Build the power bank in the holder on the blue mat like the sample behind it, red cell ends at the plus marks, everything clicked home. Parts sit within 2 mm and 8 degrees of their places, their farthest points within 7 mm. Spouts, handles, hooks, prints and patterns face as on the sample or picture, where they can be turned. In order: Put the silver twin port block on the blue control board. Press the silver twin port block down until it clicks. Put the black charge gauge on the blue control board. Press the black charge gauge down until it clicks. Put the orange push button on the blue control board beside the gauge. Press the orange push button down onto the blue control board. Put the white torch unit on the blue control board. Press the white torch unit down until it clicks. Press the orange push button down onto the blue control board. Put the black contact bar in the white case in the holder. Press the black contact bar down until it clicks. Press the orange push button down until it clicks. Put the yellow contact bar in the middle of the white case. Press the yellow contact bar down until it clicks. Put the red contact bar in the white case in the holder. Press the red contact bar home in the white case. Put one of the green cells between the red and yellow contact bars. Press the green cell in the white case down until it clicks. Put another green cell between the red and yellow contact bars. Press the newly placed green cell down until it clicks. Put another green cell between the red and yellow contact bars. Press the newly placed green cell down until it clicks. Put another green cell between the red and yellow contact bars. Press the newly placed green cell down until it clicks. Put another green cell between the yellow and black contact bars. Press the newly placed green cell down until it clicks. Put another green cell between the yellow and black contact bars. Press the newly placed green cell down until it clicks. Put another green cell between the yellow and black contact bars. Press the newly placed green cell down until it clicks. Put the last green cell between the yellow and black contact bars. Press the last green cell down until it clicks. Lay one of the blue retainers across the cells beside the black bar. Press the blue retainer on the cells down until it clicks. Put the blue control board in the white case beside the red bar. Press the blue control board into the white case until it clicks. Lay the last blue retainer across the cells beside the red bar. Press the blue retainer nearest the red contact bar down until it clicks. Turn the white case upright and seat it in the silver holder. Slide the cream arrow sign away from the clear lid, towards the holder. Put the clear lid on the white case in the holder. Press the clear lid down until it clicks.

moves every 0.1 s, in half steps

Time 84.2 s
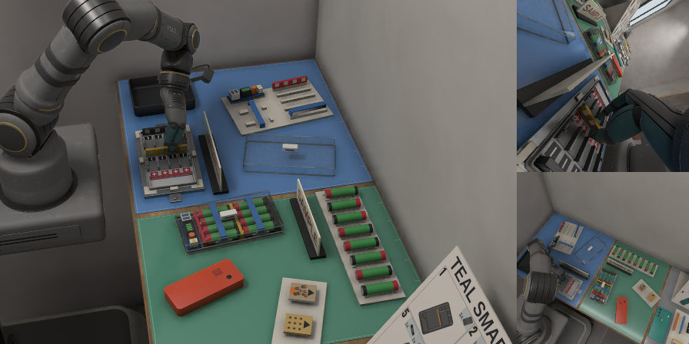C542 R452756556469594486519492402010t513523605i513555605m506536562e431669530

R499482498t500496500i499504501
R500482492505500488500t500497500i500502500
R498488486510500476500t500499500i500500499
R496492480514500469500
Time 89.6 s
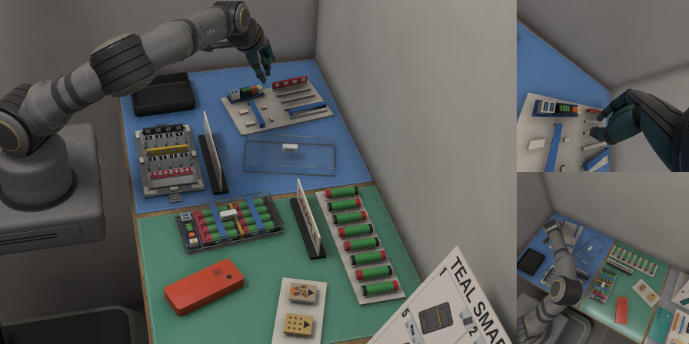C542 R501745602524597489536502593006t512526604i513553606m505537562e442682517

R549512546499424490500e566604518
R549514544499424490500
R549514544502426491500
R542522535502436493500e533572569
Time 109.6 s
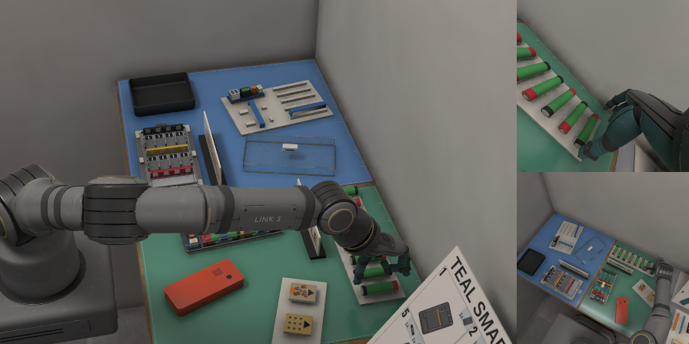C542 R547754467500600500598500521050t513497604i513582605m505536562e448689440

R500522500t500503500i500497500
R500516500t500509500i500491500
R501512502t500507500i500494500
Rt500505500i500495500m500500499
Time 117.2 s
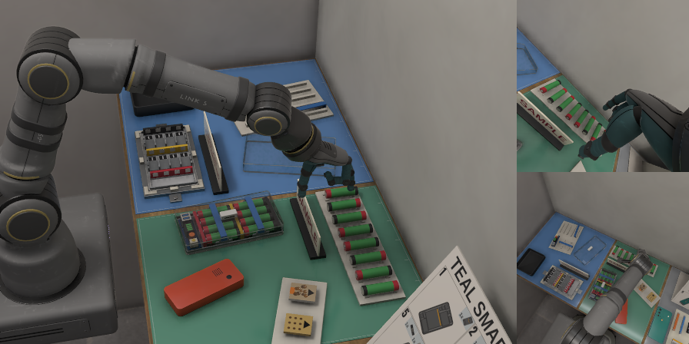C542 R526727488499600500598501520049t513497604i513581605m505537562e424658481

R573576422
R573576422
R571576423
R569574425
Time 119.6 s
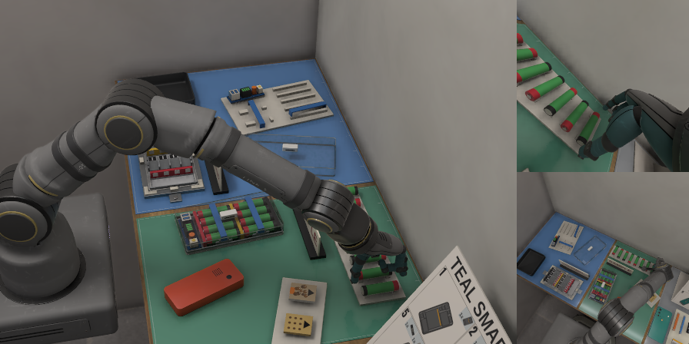C542 R546752466500600500598500519049t513497604i513581605m505537562e451675473

R508506498500498500500
R508512498
R504516499
R500520500
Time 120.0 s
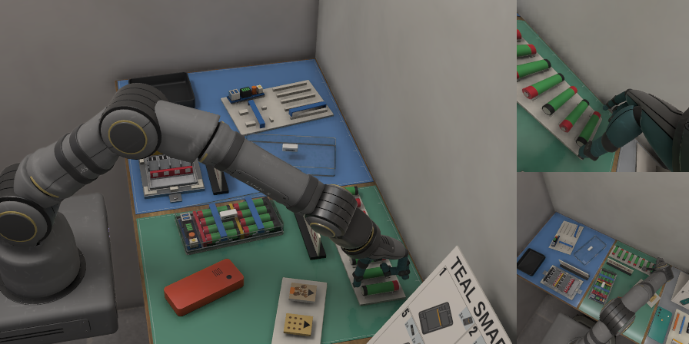C542 R547754466500600500598500520049t513497604i513581605m505537562e452677473

R500520500t500503500i500497500
R500516500t500509500i500492500
R500512500t500504500i500498500
Rt500505500i500495500m500500499
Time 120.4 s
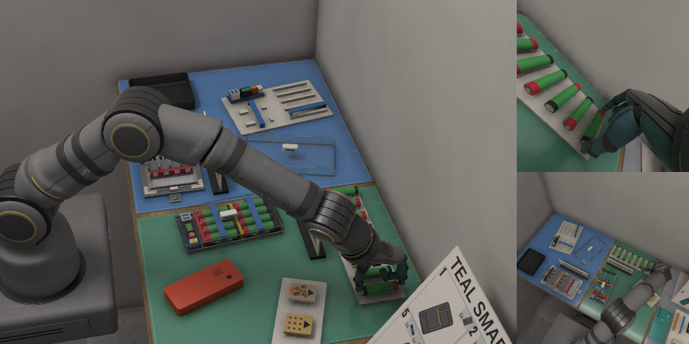C542 R547757466500600500598500520042t513503605i513577605m505537562e453677472

Rt500506501i501494501m500500497
Rt500507500i501492500
Rt500507500i500493500m500500497
Rm500500497
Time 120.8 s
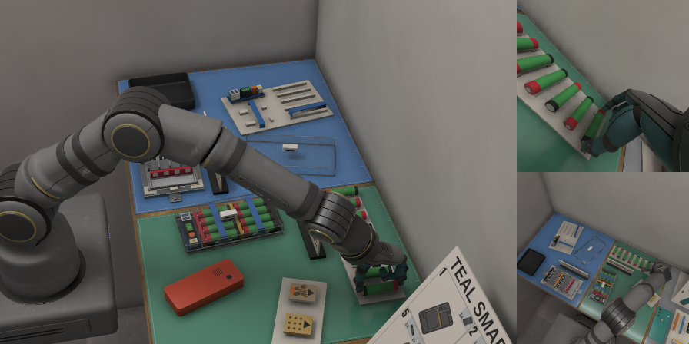C542 R547757466500600500598500520039t513504605i513575605m505537559e453678472

hold
Rm500500497
R500494500
R500472500
R497448503500502500500
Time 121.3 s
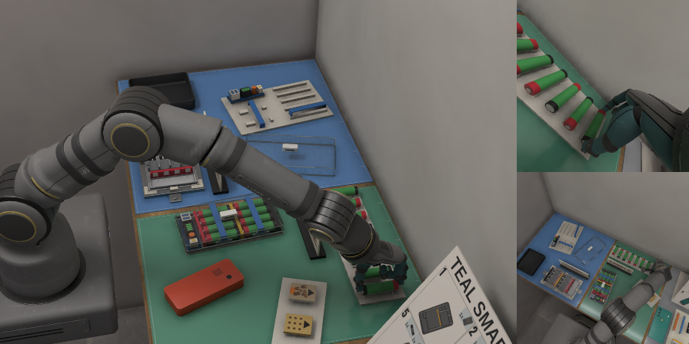C542 R547756466500600500598500520039t513504605i512575605m505537555e452677472

R473434521500512500500m500501499
R444436544500524500500
R420442561500534500500
R410452571500540500500
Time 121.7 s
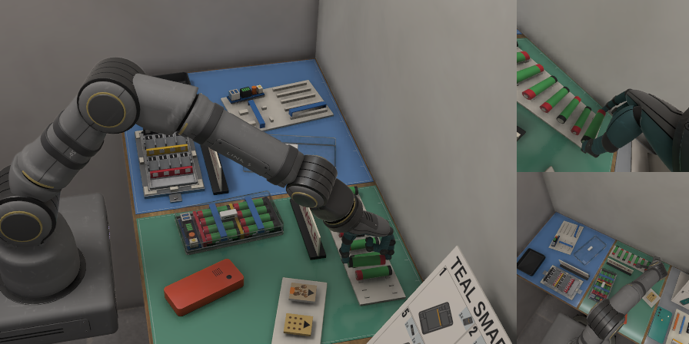C542 R539745473500600500600500508040t513504605i512575605m505538555e442668480

R405464574500542500500
R402474577500544500500
R402484577501544502500
R403488579501544502500e414478526
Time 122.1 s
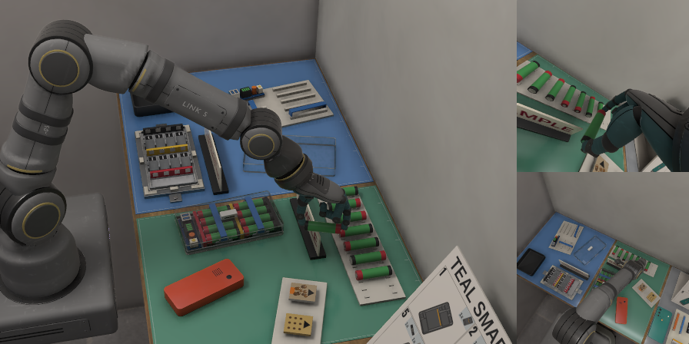C542 R521739487500600501598500481040t513504605i512575605m505538555e424660490

R402492577499544502500e425482506
R402492577498544501500
R402492577498546501500
R402490577498546499500
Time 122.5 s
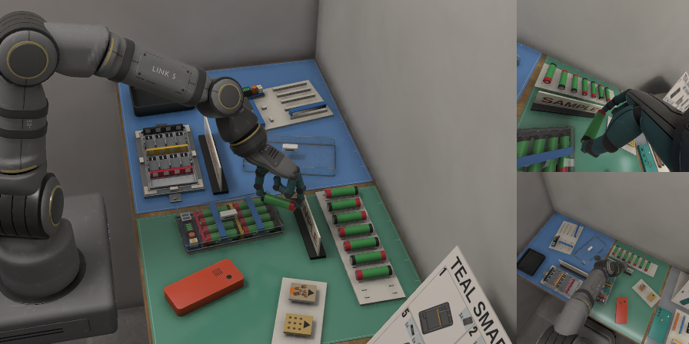C542 R503738501500600501589501455040t513504605i512575605m505538555e412657489

R400490578498546499500
R400490578498544501500
R400494578500544500500
R401500580501544502500
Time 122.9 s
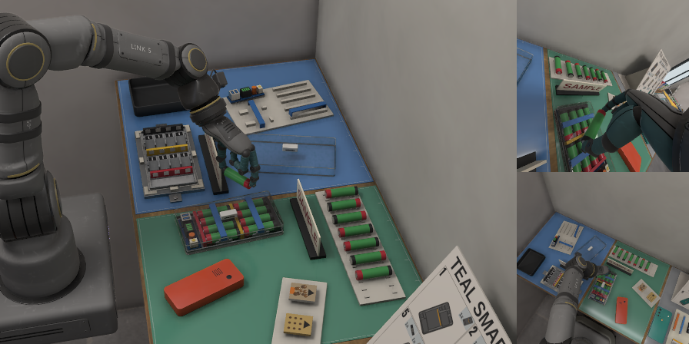C542 R485737516500600501573500431040t513504605i512575605m505538555e408656487

R401510580499546502500
R400520578499544502500
R400528578498544501500
R402532577500544500500
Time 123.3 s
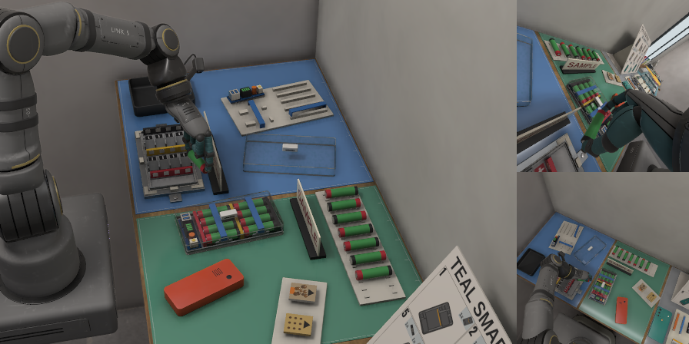C542 R467740530500600500551500414040t513504605i512575605m505538554e403659499

R402532577501544502500
R406532576501542502500e460542575
R419534564501536502500e463542565
R440536549501528502500e472538552
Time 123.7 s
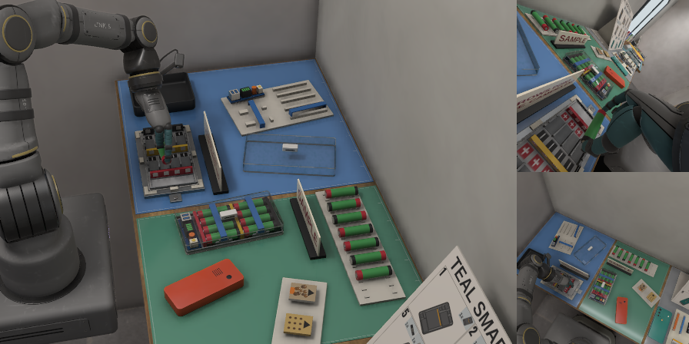C542 R450746543501600500527500404040t513504605i512575605m505538554e396666512

R464530527501516502500
R486520510
R498510501
R502506499
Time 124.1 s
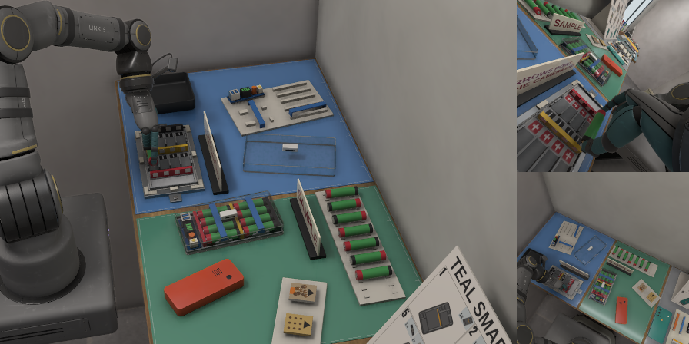C542 R445750547500600500520500402040t513504605i512575605m505538555e394669516

hold
hold
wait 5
R503498497
hold
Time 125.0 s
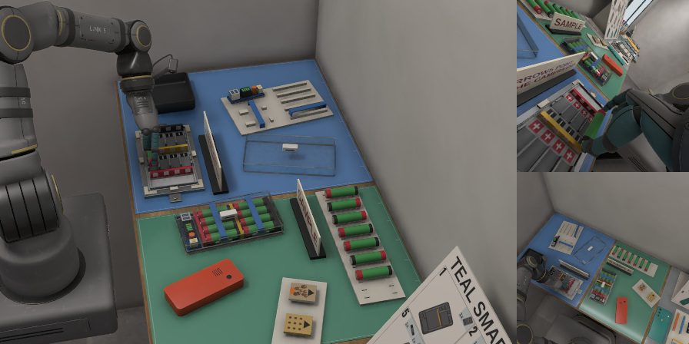C542 R445751547500600500520500402040t513504605i512575605m505538554e394669517

hold
R501500498
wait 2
R501504498494500500500
R501508498487502500500
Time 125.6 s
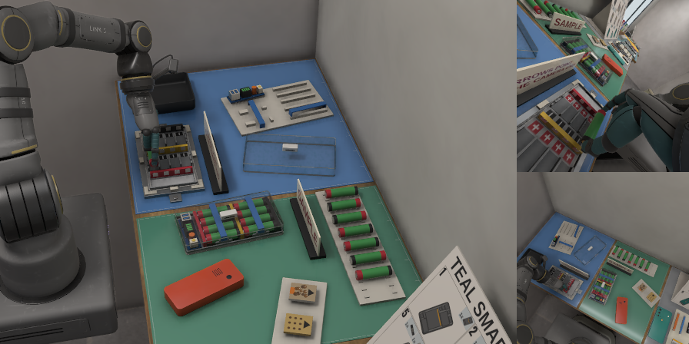C542 R445751547500600500520500402040t513504605i512575605m505538554e394669517

R501510498
R502508499496500499500
R501504502
R499502504
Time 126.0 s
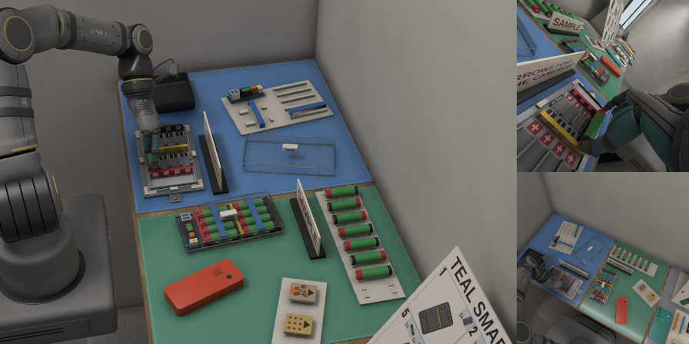C542 R445752547500600494520494402040t513504605i512575605m505538555e394672520

R501502504
hold
R501504498504500501500
R501504498509500502500
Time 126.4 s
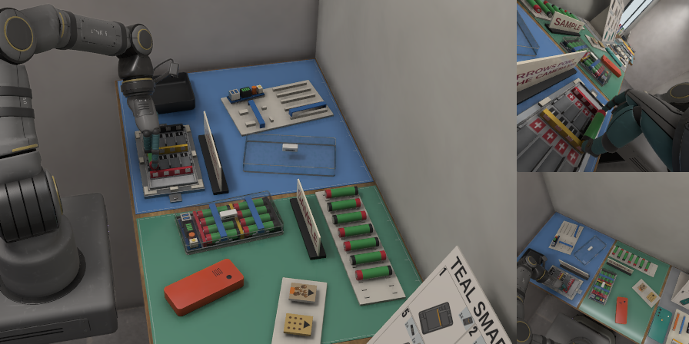C542 R445753547500600495520495402040t513504605i512575605m505538554e394672520

R501506496509500502500
R503506495t501505500i501495500
R503504495502500501500t500502500i500498500
Rt500499500i500501500
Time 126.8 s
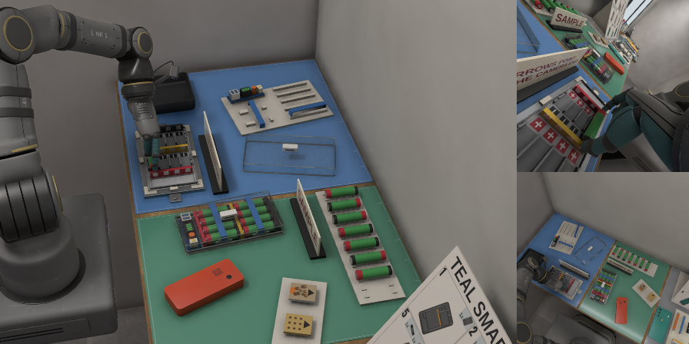C542 R445754547500600499520499402040t513504604i513576605m505538554e394671519

Rt500499500i500501500
Rt500498500i500502500
Rt500498500i500502500
Rt500498500i500502500
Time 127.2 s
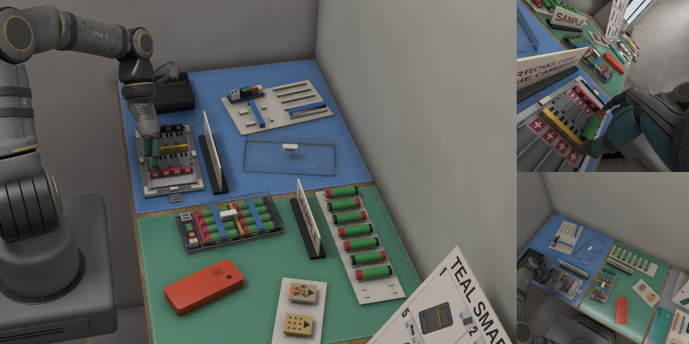C542 R445754547499600499520499402044t513501604i513578605m505538554e394671519

Rm500499504
Rm500500505
Rt500499500m500500505
Rm500500504
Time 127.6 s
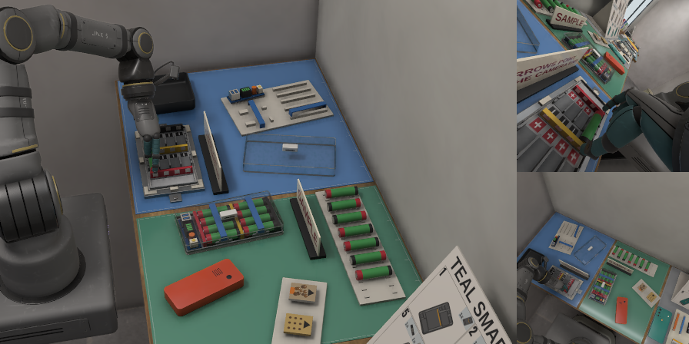C542 R445754547499600499520499402046t513500604i513579605m505537559e394671519

hold
R502496499
R499490498502500499500m500500501
R498484499t500503500i500496500
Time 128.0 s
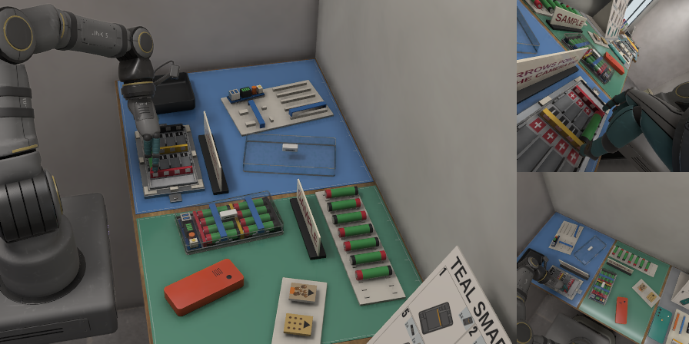C542 R445754547499600499520499402046t513499604i513579605m505537562e394670518

Rt500509500i500491500
R499492498t500512500i500489500
Rt500504500i500496500
Rt500499500i500498500
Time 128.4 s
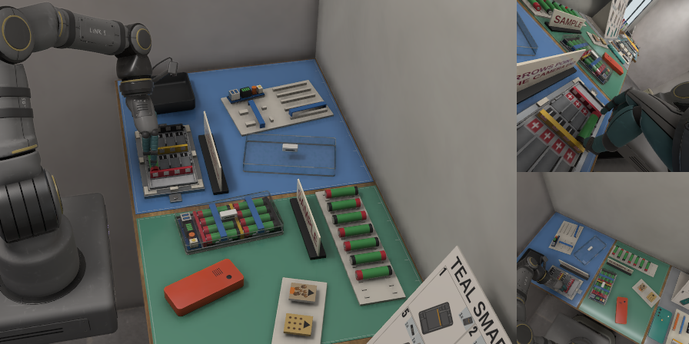C542 R445752547500600500520500402032t513509604i513569605m505537562e394670517

Rt500502500i500497500
R502500499i500497500
Rt500504500
Ri500497500
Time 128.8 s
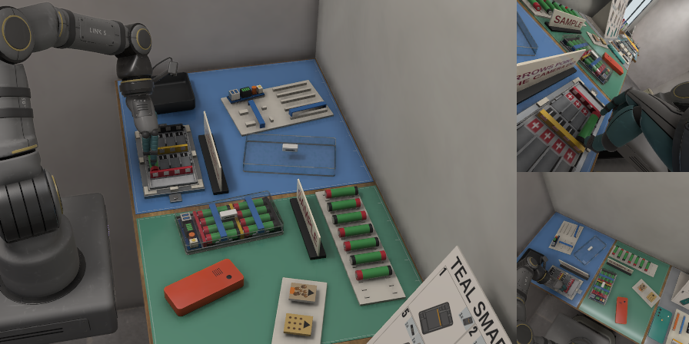C542 R445752547500600500520500402029t513511604i513566605m505537562e394670517

Rt500506500i501493500m500500498
Rt500501500i500499500m500499500
Ri500503500m500500501
Rm500500501
